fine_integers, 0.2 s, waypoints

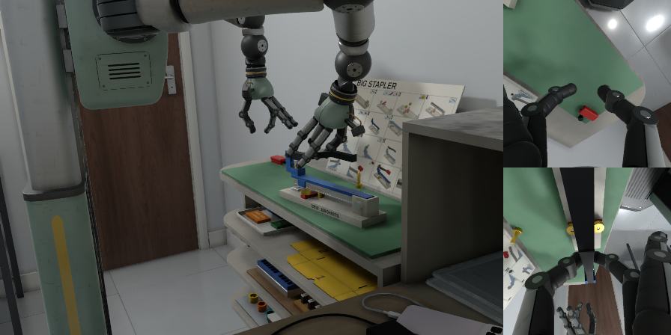R 484 -36 923, -16 40 -90, -95 -30 3, 7, tips 0 -12 144, 23 84 143, 0 13 146, -23 82 144. L 419 275 943, 0 0 -100, -77 64 0, 27, tips 0 23 145, 23 -103 129, 0 -21 146, -23 -101 131. Base. Camera 30 -1125 1203, 24 94 -25, 96 -26 -6
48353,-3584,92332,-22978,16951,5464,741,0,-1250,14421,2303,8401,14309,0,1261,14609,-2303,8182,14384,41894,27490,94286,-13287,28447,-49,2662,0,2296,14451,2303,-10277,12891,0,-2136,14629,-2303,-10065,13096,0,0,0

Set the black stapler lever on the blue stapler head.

48420,-3749,91782,-22610,16702,6216,0,0,784,13336,2303,8942,13933,0,-2036,12613,-2303,8147,14401,41906,27467,94282,-13285,28439,-31,2715,0,2302,14443,2303,-10284,12884,0,-2187,14595,-2303,-10287,12882,1,4,2
